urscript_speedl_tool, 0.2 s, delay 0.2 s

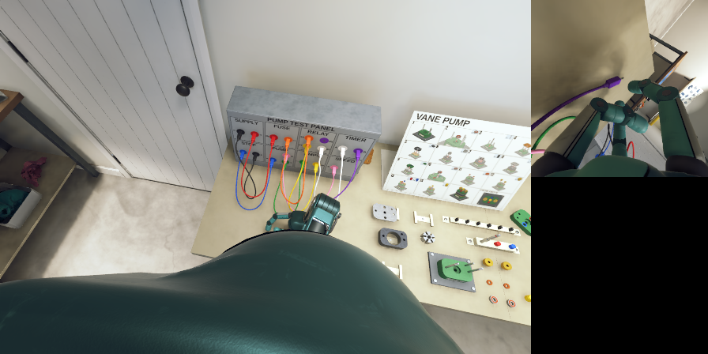R 23 827 249, -77 64 -6, -64 -77 -5, 35, tips 0 30 107, 20 12 152, -21 12 152. Base. Head 18 61. Camera 1713, 0 87 49, 100 0 0

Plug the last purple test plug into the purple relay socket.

speedl(in_tool([0.000, -0.005, 0.004, 0.02, 0.02, -0.01]), a=5)
rq_move(195)
set_thumb([0.000, 0.000, 0.000])
set_index([0.000, 0.000, 0.000])
set_middle([0.000, 0.000, 0.000])
set_base([0.000, 0.000, 0.00])
set_head([0.00, 0.00])
